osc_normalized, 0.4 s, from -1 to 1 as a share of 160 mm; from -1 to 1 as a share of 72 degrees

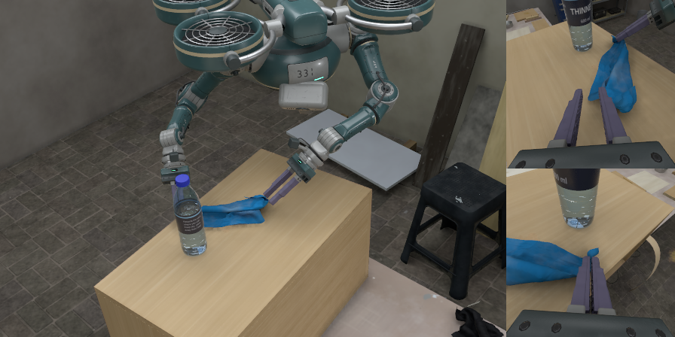R 259 -451 404, 75 -14 -65, -18 -98 0, 2. L 340 -201 452, 9 -83 -56, -99 -11 0, 26. Camera 1634 -569 1549, -78 20 -59, 30 95 -8

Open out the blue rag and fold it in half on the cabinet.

[0.001, -0.001, -0.007, 0.000, 0.000, 0.000, 0.89, 0.000, 0.001, -0.045, 0.000, 0.000, 0.000, 0.35]
